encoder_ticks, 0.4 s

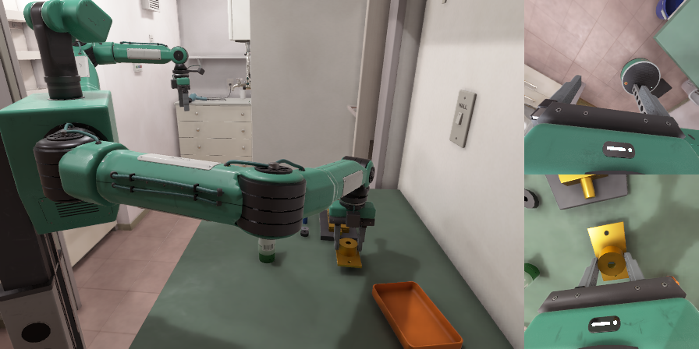R joints 89 45 -99 80 -89 81 -25, 682 -330 1057, -1 -1 -100, 86 -51 0, 48. L joints 11 120 -5 109 120 -87 14, 419 525 1319, 0 0 -100, 0 -100 0, 110. Torso joints 779. Base. Camera 189 -931 1546, 35 86 -36, 92 -38 -1
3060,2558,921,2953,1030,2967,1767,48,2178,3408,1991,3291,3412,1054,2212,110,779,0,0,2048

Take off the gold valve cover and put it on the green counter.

3034,2553,917,2945,1016,2940,1767,38,2179,3408,1991,3292,3411,1054,2212,110,779,0,0,2048
